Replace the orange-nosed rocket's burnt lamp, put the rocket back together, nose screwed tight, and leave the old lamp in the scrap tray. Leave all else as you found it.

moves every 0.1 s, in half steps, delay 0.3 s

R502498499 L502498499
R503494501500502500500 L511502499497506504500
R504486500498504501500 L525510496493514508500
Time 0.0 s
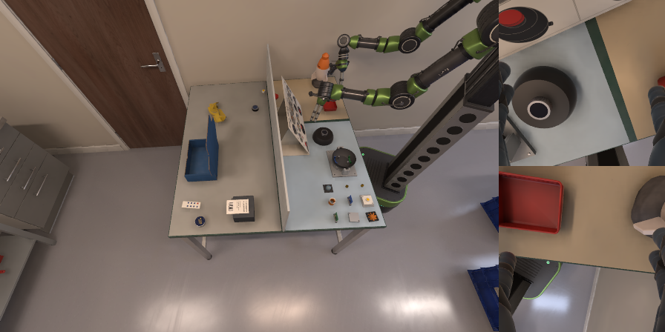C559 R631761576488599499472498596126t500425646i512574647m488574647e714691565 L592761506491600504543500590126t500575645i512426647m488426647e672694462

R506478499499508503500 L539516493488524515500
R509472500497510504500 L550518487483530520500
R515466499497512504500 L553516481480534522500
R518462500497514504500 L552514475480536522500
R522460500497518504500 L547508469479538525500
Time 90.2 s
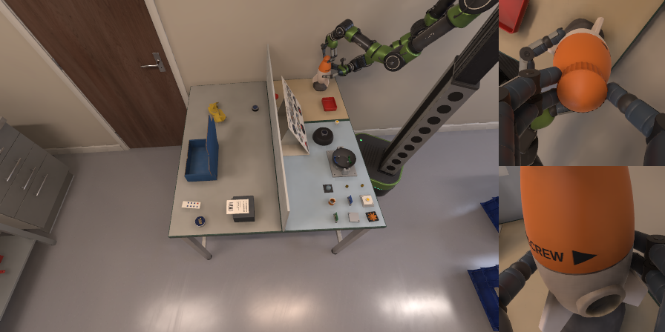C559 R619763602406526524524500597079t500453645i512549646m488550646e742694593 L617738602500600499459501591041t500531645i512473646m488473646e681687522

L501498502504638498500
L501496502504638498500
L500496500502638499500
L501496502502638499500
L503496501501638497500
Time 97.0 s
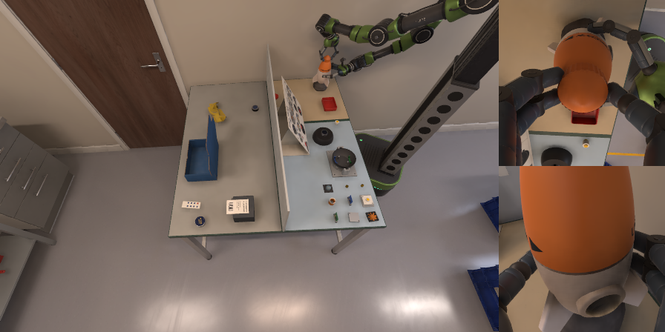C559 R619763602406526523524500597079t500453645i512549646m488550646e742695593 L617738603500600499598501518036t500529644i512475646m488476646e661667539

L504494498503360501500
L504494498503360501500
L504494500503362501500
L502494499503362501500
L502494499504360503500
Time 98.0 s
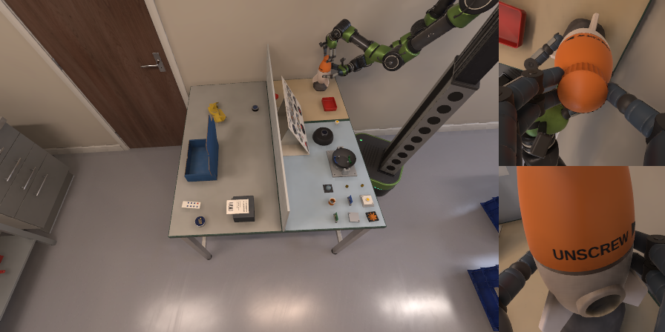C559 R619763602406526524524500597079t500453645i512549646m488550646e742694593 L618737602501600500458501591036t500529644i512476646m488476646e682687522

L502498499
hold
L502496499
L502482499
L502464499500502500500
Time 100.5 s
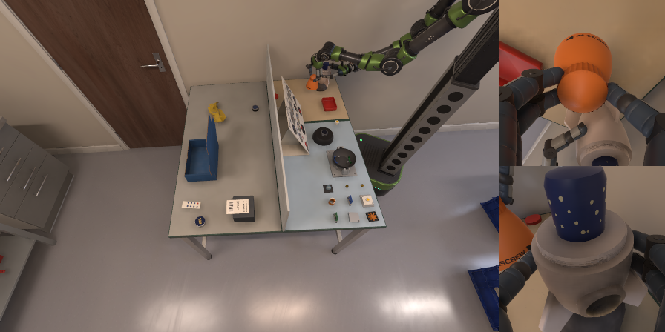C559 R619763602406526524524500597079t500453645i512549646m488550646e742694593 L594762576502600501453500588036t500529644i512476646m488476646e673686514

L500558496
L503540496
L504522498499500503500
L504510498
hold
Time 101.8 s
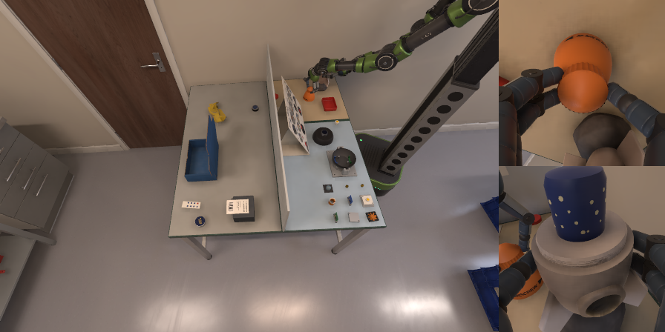C559 R619763602406526524524500597079t500453645i512549646m488550646e742694593 L594777575500600500452500588039t500531645i512475646m488475646e667682518

L504440500502512504500t500513501i500485500m500485500
L510422502502524508500t500509501i500488500
L517408507502534512500
L526402511503540514500
L534404518502544517500
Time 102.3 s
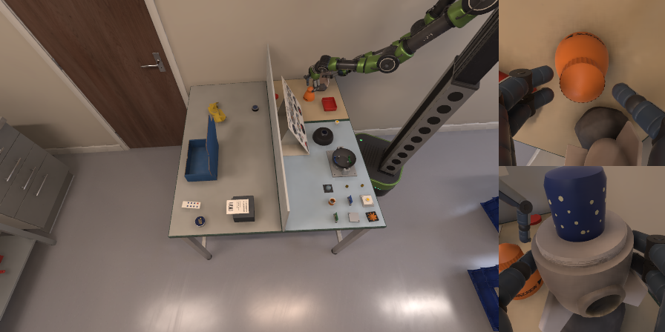C559 R619763602406526524524500597079t500453645i512549646m488550646e742694593 L594768575497600501459498591066t500543645i512460647m488460646e672685515

L542406523502544517500
L548412527502546517500
L552416531502546517500
L556424534502546517500
L560430537500546518500
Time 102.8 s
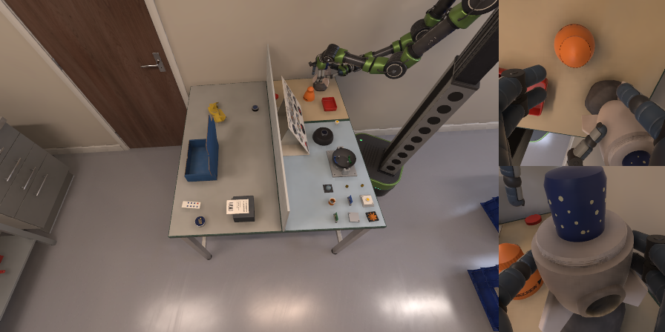C559 R619763602406526524524500597079t500453645i512549646m488550646e742694593 L601750579486599505488494599067t500543646i512459647m488458646e681690510

L562436540500544518500
L564440545499544516500
L566448549499544516500
L565456552499546516500
L563470551499544516500
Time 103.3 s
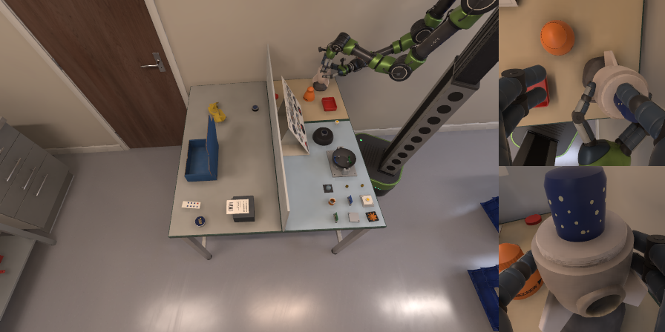C559 R619763602406526524524500597079t500453645i512549646m488550646e742694593 L611737586477597510516494598067t500543646i512459647m488458646e688692509

L555482553499540516500
L538502543498534514500
L522516534499528512500
L510518519499518507500
L505512509
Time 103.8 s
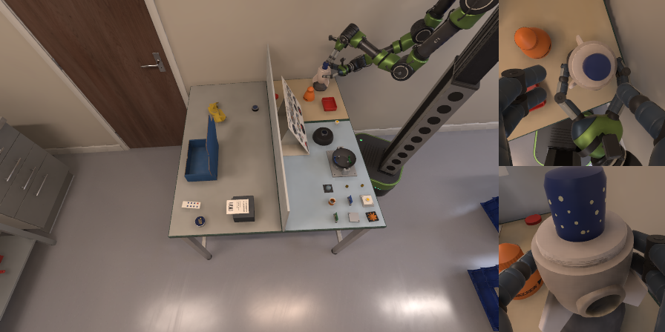C559 R619763602406526524524500597079t500453645i512549646m488550646e741694593 L622732597470594517546499589067t500543646i512459647m488458646e691693510

hold
hold
hold
L496522505t500496500i500504500m500504500
L489544510t500495500i500505500m500505500
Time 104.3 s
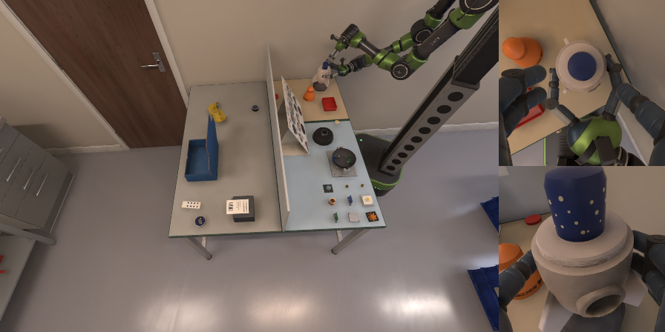C559 R619763602406526524524500597079t500453645i512549646m488550646e742694593 L623734599468593519551500586067t500543646i512459647m488458646e690692511

L484562513t500495500i500505500m500505500
L482566514t500495500i500505500m500505500
L483558511t500495500i500505500m500505500
L486544507t500495500i500505500m500505500
L491528505t500495500i500505500m500505500
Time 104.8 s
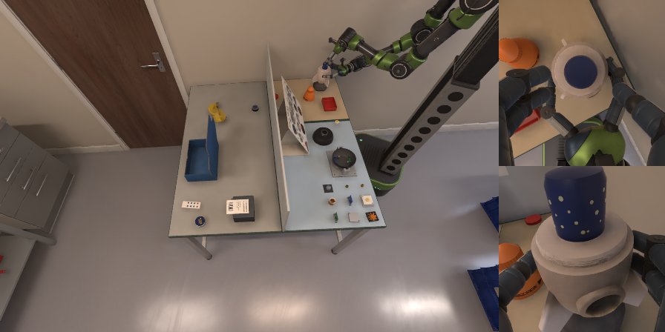C559 R619763602406526524524500597079t500453645i512549646m488550646e742694593 L621743601469593519551500586057t500538646i512464647m488463646e689692513

Lt500495500i500505500m500505500
Lt500495500i500505500m500505500
Lt500495500i500505500m500505500
Lt500495500i500505500m500505500
Lt500495500i500505500m500504500
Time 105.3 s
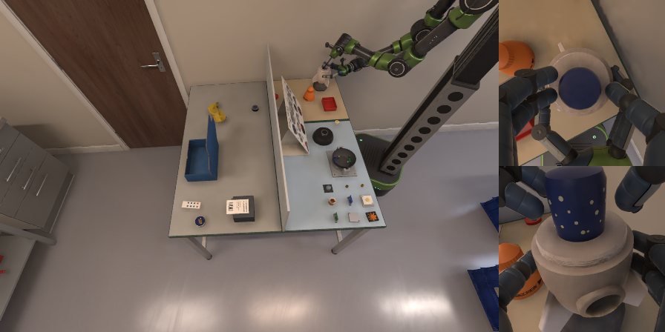C559 R619763602406526524524500597079t500453645i512549646m488550646e742694593 L619749603468593519551500586041t500529646i512471647m488471646e687691514

Lt500495500i500505500m500504500
Rm500479498 Lt500499500i500501500m500504500
Lt500496499i500503499m500502500
Lt500491497i500507498m500505499
Lt500486495i500511497m500509497
Lm500510497
L502496499i500512497
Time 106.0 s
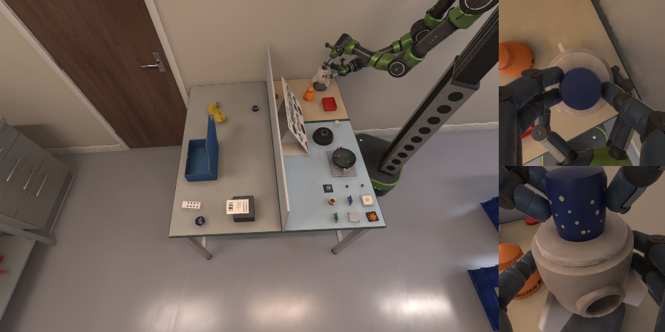C559 R619763602406526523524500597079t500453645i512549646m488550646e742694593 L619749602468593519551500586032t500525646i512475647m488475647e687691514

L502480499m500510497
L502462499
L501444497
L499438494
L494446480
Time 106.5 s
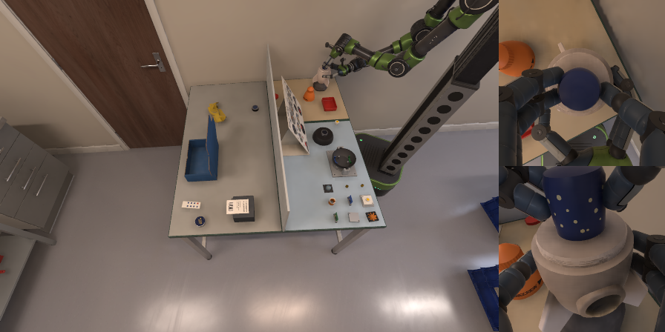C559 R619763602406526523524500597079t500453645i512549646m488550646e742694593 L619747603468593519551500586031t500523645i512475647m488475646e687691514

L490464467
L482488448498498501500
L476510432
L471534414
L467552402498498501500
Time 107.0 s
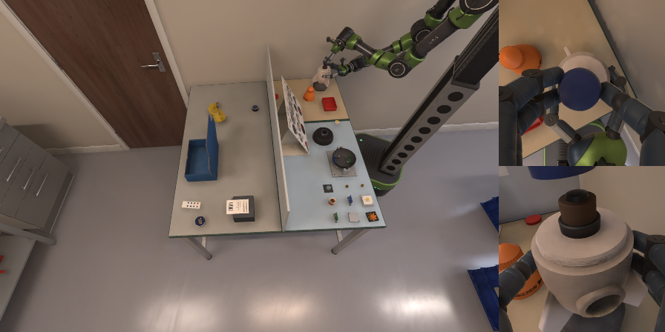C559 R619763602406526523524500597079t500453645i512549646m488550646e742694593 L617738598468593519551500586030t500523645i512475647m488475646e687691512

L463568395
L461578392498496501500
L462584393498496501500
L463588395498496501500
L464590397500496500500
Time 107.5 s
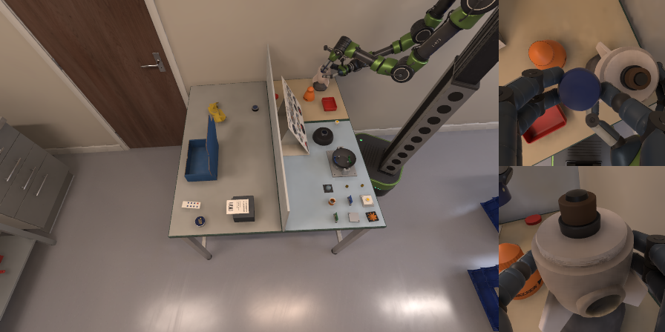C559 R619763602406526523524500597079t500453645i512549646m488550646e741694593 L611746582468593518550501587030t500523645i512475647m488475646e690693505

L465594399500496500500
L468598404500494500500
L468600408500494500500
L474598419500494500500
L476594432501494502500
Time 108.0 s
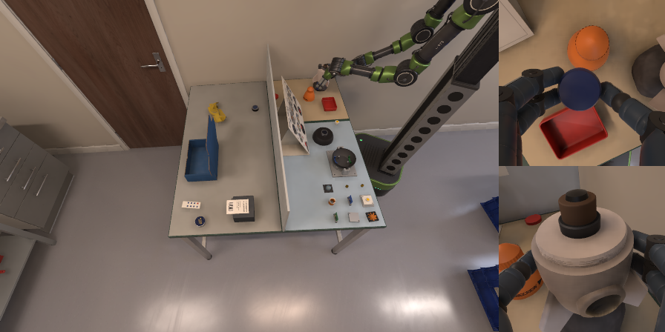C559 R619763602406526523524500597079t500453645i512549646m488550646e741694593 L602766560468593517547501588030t500523645i512475647m488475646e689694500

L486584451
L492570468500496500500
L498552483500498500500
L498536492
L501522497
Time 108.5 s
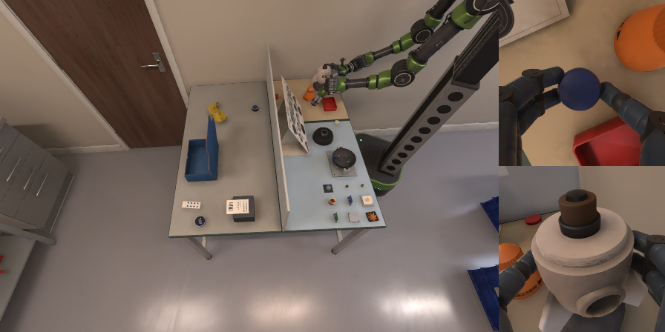C559 R619763602406526524524500597079t500453645i512549646m488550646e742694593 L598783548467593516545500589030t500523645i512475647m488475646e682692500

hold
hold
hold
hold
hold
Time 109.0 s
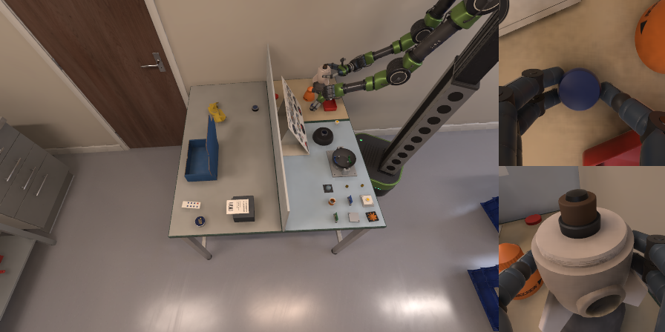C559 R619763602406526523524500597079t500453645i512549646m488550646e742694593 L597790546467593516544500590030t500523645i512475647m488476646e678691501

hold
Lt500494499i500506499m500505499
Lt500501500i500501500m500501500
L502500499500502500500t500501500i500499500m500499500
L502496499t500502500i500497500m500497500
L502482499t500503500i500496500m500496500
L503464501t500508500i500492500m500492500
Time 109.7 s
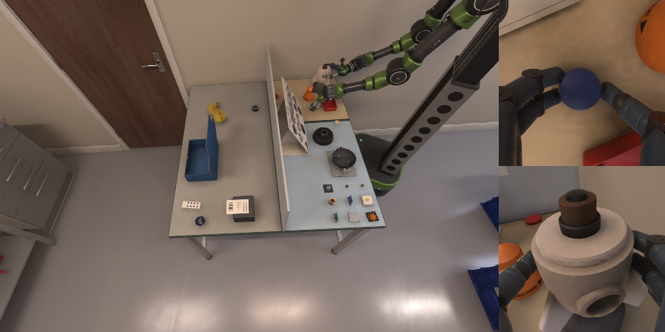C559 R619763602406526524524500597079t500453645i512549646m488550646e741694593 L598790546467593516544500590034t500525645i512474647m488474646e678691501

L503440505497500495500t500510500i500492500m500492500
L506422515495498487500
L513406534493498481500
L522396551490498476500
L530394570490498476500
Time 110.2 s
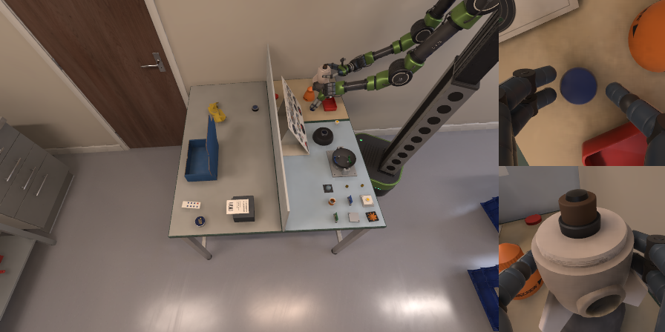C559 R619763602406526524524500597079t500453645i512549646m488550646e742694593 L598782547469594515545500589051t500535645i512466647m488466646e682692500

L535396583490498476500
L538402595491498478500
L539406601492500480500
L540412608493500481500
L541416609492500484500
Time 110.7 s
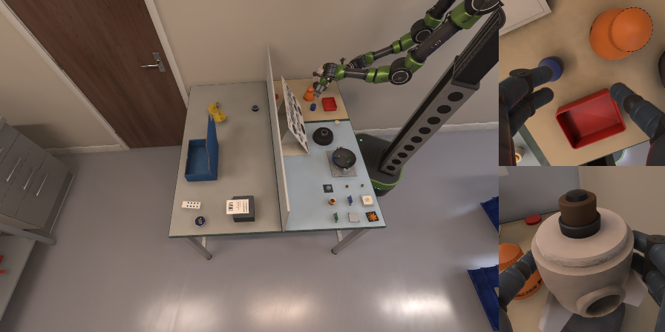C559 R619763602406526524524500597079t500453645i512549646m488550646e742694593 L603762560484598509543499590054t500536645i512465647m488465646e682691504

L542418611493500486500
L540420612494500488500
L540426610494500489500
L535432606495500491500
L530442592
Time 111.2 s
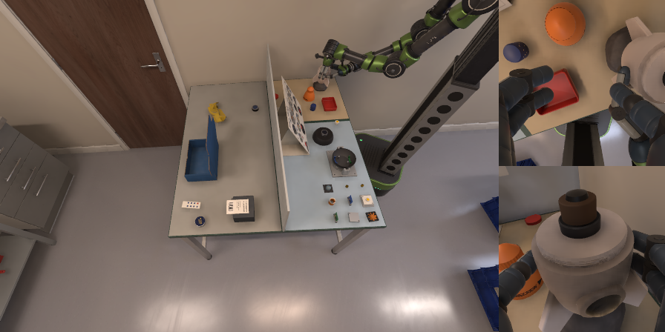C559 R619763602406526524524500597079t500453645i512549646m488550646e742694593 L611746582495600503543500590054t500536645i512465647m488465646e677688514

L526452579497500495500
L520468560
L516480544
L510492524
hold
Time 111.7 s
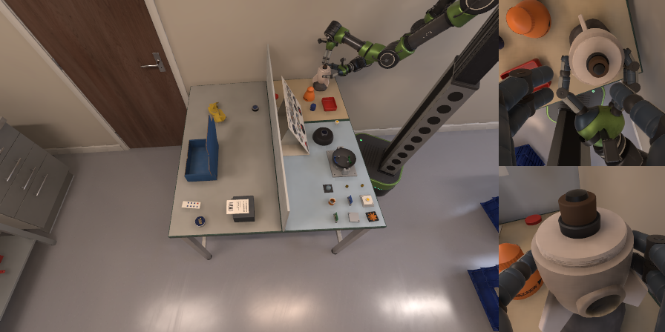C559 R619763602406526523524500597079t500453645i512549646m488550646e742694593 L617735601500600500543500590054t500536645i512465647m488465646e673682525

hold
hold
hold
L501522497t500495500i500505499m500505500
L501546497
L501566497500502500500t500495500i500505500m500505500
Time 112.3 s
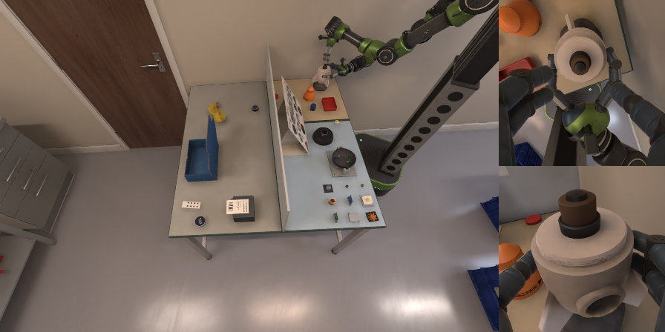C559 R619763602406526523524500597079t500453645i512549646m488550646e742694593 L618734603500600500543500590054t500536645i512465647m488465646e672681527

L502570499t500495500i500505500m500505500
L502562499t500495500m500505500
L502548499t500495500i500505500m500505500
L502530499t500495500i500505500m500505500
Lt500496500m500505500
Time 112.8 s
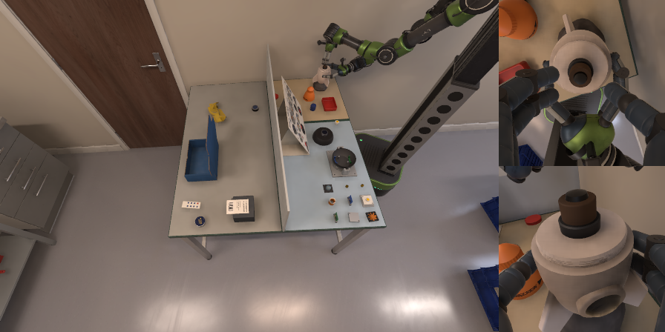C559 R619763602406526523524500597079t500453645i512549646m488550646e742694593 L618745603500600500544500590040t500529645i512472646m488472646e672681527

Lt500496500i500505500m500505500
Lt500496500i500504500m500505500
Lt500496500i500504500m500505500
Lt500496500i500504500m500505500
Lt500496500i500504500m500505500
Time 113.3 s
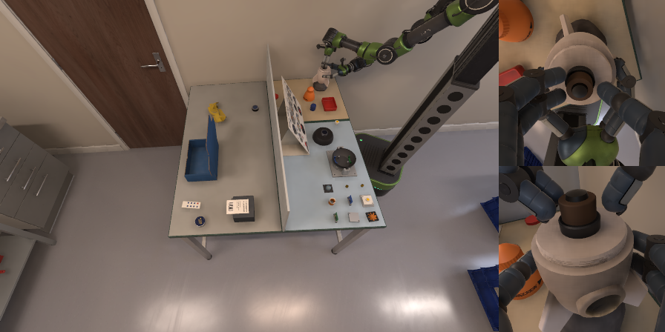C559 R619763602406526523524500597079t500453645i512549646m488550646e742694593 L618749603500600500544500590025t500522645i512479646m488480646e672681528

Lt500496500i500504500m500499500
Lt500501500i500504500m500499500
Lt500499500i500500501m500501500
Lt500493498i500504499m500508498
Lt500487496i500508497m500511497
L502498499t500488495i500509496
L502494499t500488495i500510496m500511496
L501490497t500488495
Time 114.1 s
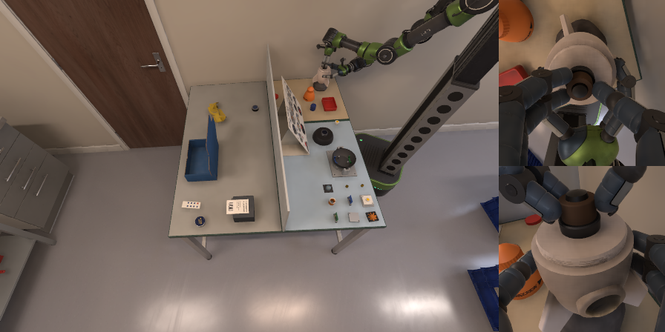C559 R619763602406526523524500597079t500453645i512549646m488550646e742694593 L618749603500600500544500590017t500517645i512483647m488483647e672681528

L501484497
L501476497t500486495i500511496m500513496
L503468494t500485494i500512496m500514495
L504462487502502504500t500484493i500513495m500515495
L507470467503502505500
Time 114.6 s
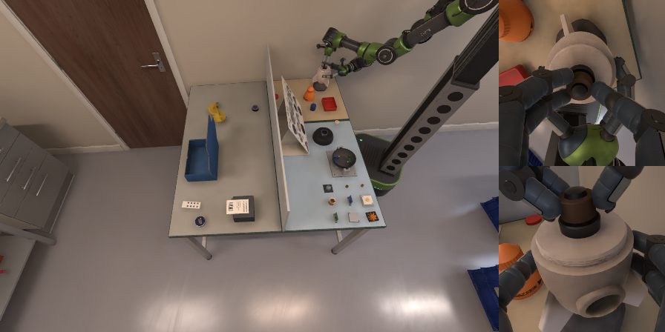C559 R619763602406526523524500597079t500453645i512549646m488550646e742695593 L618748603500600500544500590016t500517645i512484646m488483647e672681527

L509478448504504507500
L513494426506506508500
L517508408507508510500
L520526391507508514500
L521540381508508516500
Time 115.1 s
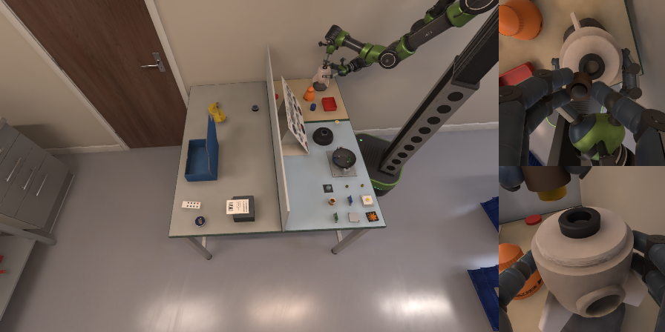C559 R619763602406526523524500597079t500453645i512549646m488550646e742694593 L619743595496600503546499589016t500516645i512484646m488483647e677686521

L522554378509510518500
L520564379509510518500
L521574385510512519500
L520580391510512519500
L519586402510512519500
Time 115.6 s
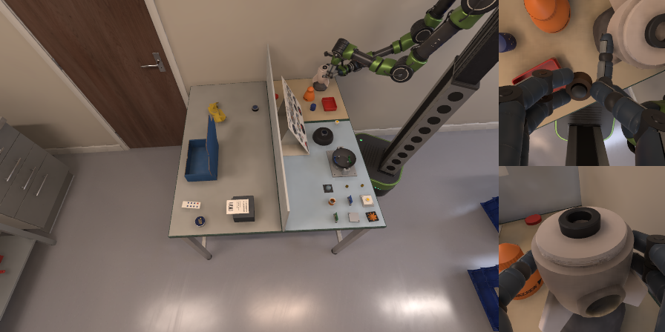C559 R619763602406526523524500597079t500453645i512549646m488550646e742694593 L622752572485598510552499586016t500516645i512484646m488483647e691694504

L518588414511510517500
L516586435510510515500
L511576456506508512500
L507554474
hold
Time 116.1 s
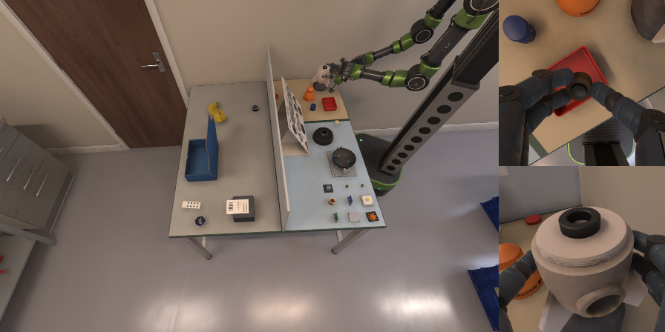C559 R619763602406526524524500597079t500453645i512549646m488550646e741694593 L625767555476595518558499582015t500516645i512484646m488483647e704696494

L503512494501500502500
L504502498
hold
hold
hold
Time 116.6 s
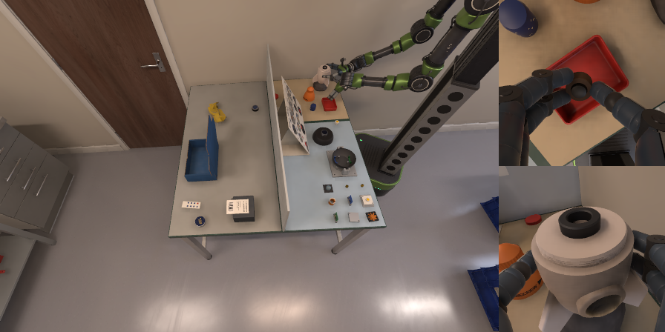C559 R619763602406526524524500597079t500453645i512549646m488550646e741694593 L625774552473594520559500580015t500516645i512484646m488483647e705696493

hold
L501498502
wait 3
L503524501
L505550502
L507570501500502500500t500485495i500514495m500516494
L504572500
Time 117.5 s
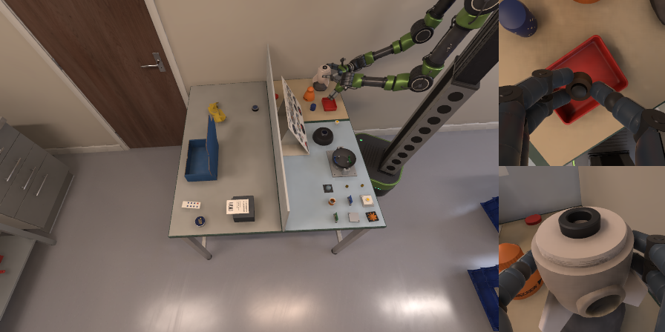C559 R619763602406526524524500597079t500453645i512549646m488550646e741694593 L625774553473594520559500581015t500516645i512484646m488483647e705696493

L504560498
L504546498
L502526499
hold
hold
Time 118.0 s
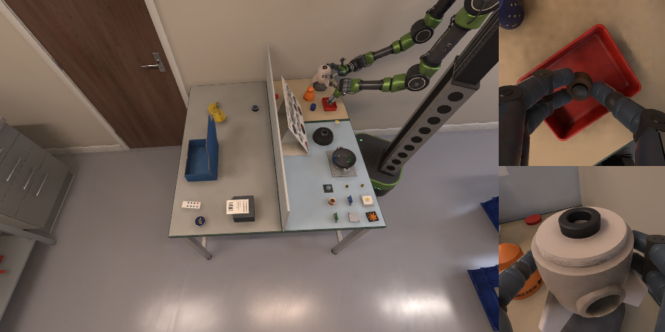C559 R619763602406526524524500597079t500453645i512549646m488550646e741694593 L626787553473594521560500580016t500517645i512484646m488484647e701696495

hold
hold
Lt500492497i500506498m500508497
Lt500500501i500501500m500501500
Lt500502500i500499500m500499500
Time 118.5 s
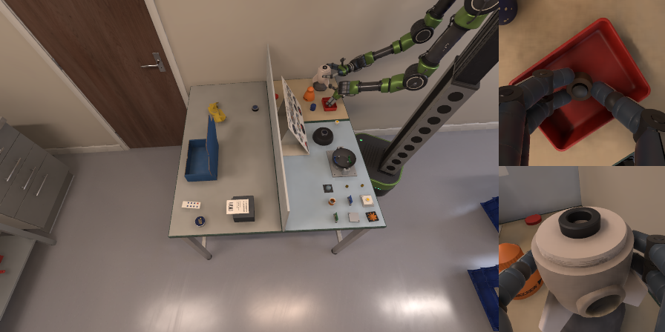C559 R619763602406526524524500597079t500453645i512549646m488550646e741694593 L626789553473594521560500580016t500517645i512484646m488484647e700696495

L502498499498502501500t500502500i500497500m500497500
L502484499t500503499i500496500m500496500
L502464499498500501500t500507500i500491500m500491500
L503444492498492496500t500516500i500484500m500484500
L505430479498484492500t500515500i500485500m500485500
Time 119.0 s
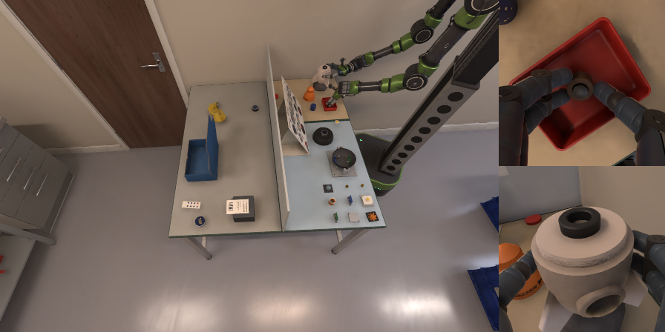C559 R619763602406526524524500597079t500453645i512549646m488550646e741694593 L626789553473594520561500580022t500520646i512482646m488481647e700696495

L508424455494474485500
L514424427493468481500
L515432404492462477500t500501500
L518444387492460475500
L519460377490458476500
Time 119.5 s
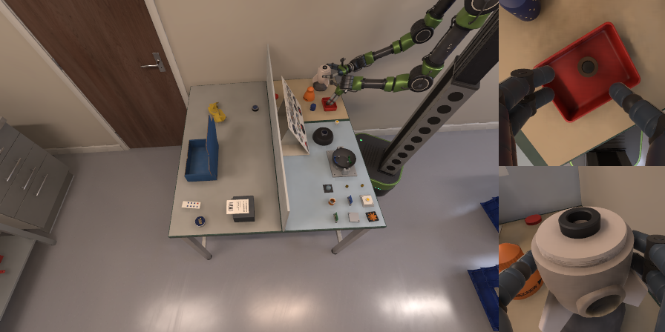C559 R619763602406526524524500597079t500453645i512549646m488550646e741694593 L627775545478596514549498587055t500537646i512465647m488464647e707696492

L517474374490458476500
L516494379490460476500
L515512391491462478500
L510530416491468482500
L508542442493474486500
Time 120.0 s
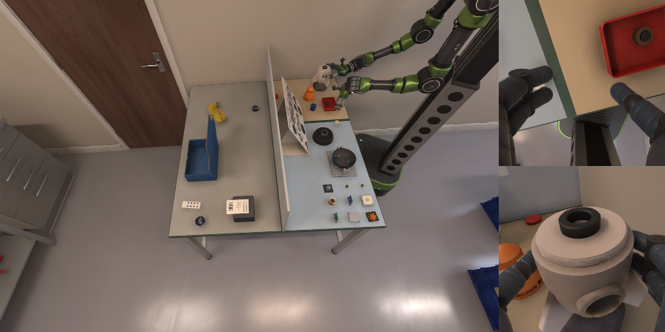C559 R619763602406526524524500597079t500453645i512549646m488550646e741694593 L630768524490599505525497597055t500537646i512465647m488464647e715696490

L503534467494484489500
hold
L503508494
hold
hold
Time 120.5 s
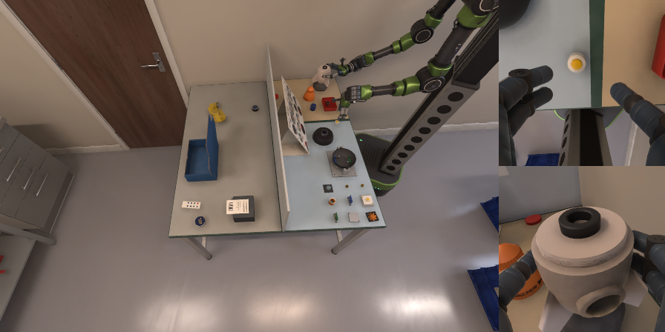C559 R619763602406526524524500597079t500453645i512549646m488550646e741694593 L632775512500600500509500600055t500537646i512465647m488464647e714696491

hold
L499524498t500496500i500504500m500505500
L496548497t500495500i500505500
L496566497t500495500i500505500m500506500
L497568499499498503500t500495500i500505500m500506500
L500560500t500495500i500505500m500506500
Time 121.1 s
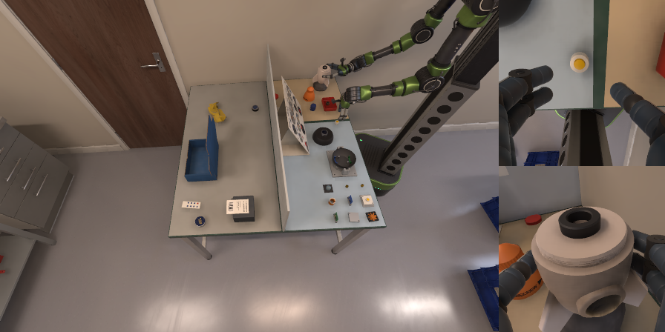C559 R619763602406526524524500597079t500453645i512549646m488550646e741694593 L632778511500600500509500600050t500534646i512467647m488467647e713696491

L502548499t500495500i500505500m500506500
L502530499t500495500i500505500m500506500
Lt500495500i500505500m500506500
Lt500495500i500505500m500506500
Lt500495500i500505500m500506500
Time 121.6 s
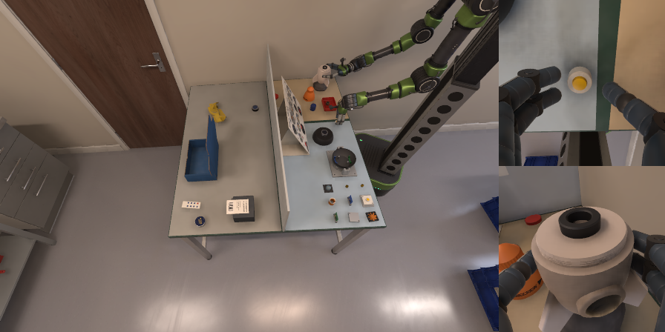C559 R619763602406526524524500597079t500453645i512549646m488550646e741694593 L631789511499600500508500600035t500527646i512474647m488475647e708696491

Lt500495500i500505500m500506500
Lt500495500i500505500m500506499
Lt500495500i500505500m500507499
Lt500500499i500505500m500502499
Li500505500
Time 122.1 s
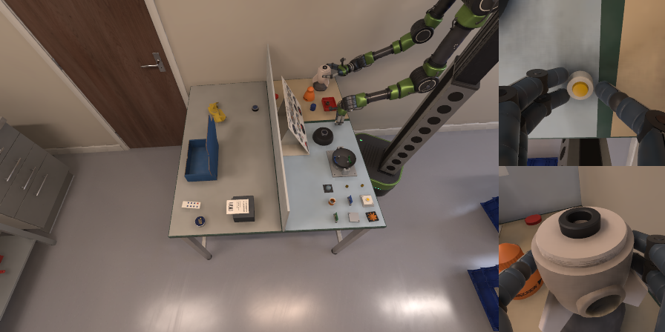C559 R619763602406526524524500597079t500453645i512549646m488550646e741694593 L631790511499600500508500600020t500520646i512481647m488483647e708696491

Lt500493498i500503499m500505498
Lt500486496i500506497m500509497
Lt500486496
L502496499i500508497m500510497
L501480502t500490496
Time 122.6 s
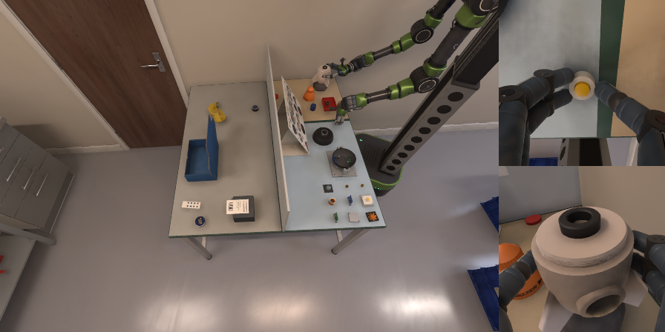C559 R619763602406526524524500597079t500453645i512549646m488550646e741694593 L631790511499600500508500600018t500519645i512484647m488484647e708696491

L500462504
L499442519
L494428537500502500500
L492418563
L488416585
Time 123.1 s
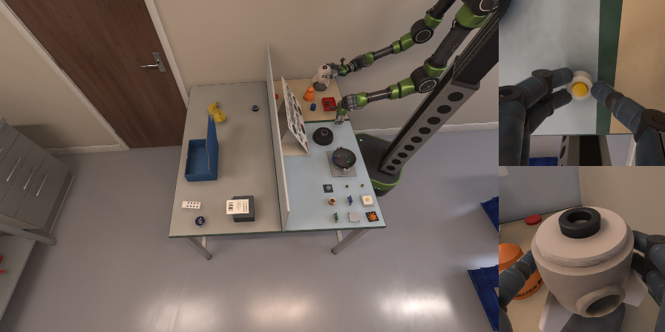C559 R619763602406526524524500597079t500453645i512549646m488550646e741694593 L631785512499600500508500600016t500517645i512483647m488484647e710696491

L486416602t500490497
L484420612t500489496i500510496m500512496
L483424619t500487495i500511496m500513495
L483426624t500485495i500512496m500514495
L483430626
